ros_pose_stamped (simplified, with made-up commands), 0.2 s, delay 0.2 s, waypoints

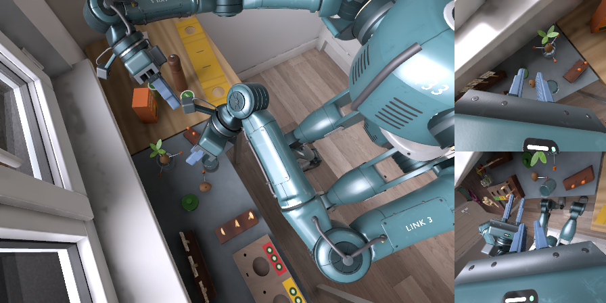R 533 -156 255, -32 63 -71, -6 -76 -64, 17. L 531 -48 178, 61 -1 -79, -52 -76 -39, 24. Base. Camera 520 186 717, -11 -37 -92, -94 35 -2
right_pose: {position: {x: 0.5334, y: -0.1559, z: 0.2549}, orientation: {x: -0.925, y: -0.027, z: 0.163, w: 0.343}}
right_gripper: {position: 0.0170}
left_pose: {position: {x: 0.5307, y: -0.0477, z: 0.1779}, orientation: {x: -0.887, y: 0.329, z: -0.307, w: 0.107}}
left_gripper: {position: 0.0240}
base: {forward: 0.0000, left: 0.0000, turn_left: 0.000}

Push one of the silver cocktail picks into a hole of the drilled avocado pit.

right_pose: {position: {x: 0.5331, y: -0.1551, z: 0.2539}, orientation: {x: -0.926, y: -0.033, z: 0.159, w: 0.342}}
left_pose: {position: {x: 0.5331, y: -0.0280, z: 0.1483}, orientation: {x: -0.969, y: -0.022, z: -0.232, w: 0.081}}
base: {forward: 0.0000, left: 0.0001, turn_left: 0.000}
